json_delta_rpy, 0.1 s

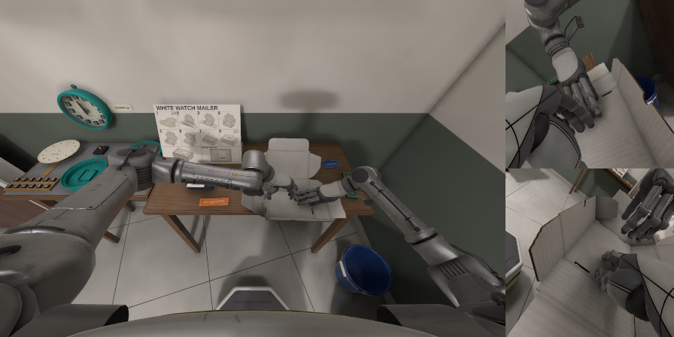R 514 -312 784, 1 4 -100, 4 100 4, 40, tips 31 105 101, 29 155 104, 5 166 109, -19 156 105. L 508 -116 867, 0 -1 -100, -15 99 -1, 74, tips 11 -6 134, 25 -97 135, 6 -96 135, -11 -96 131. Base. Head 0 49. Camera 132 -1 1478, 66 0 -75, 0 -100 0

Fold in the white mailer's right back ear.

{"right": {"grip": 0.23}, "left": {"position": {"x": -0.2, "y": -1.9, "z": -12.0}, "grip": 0.59}}
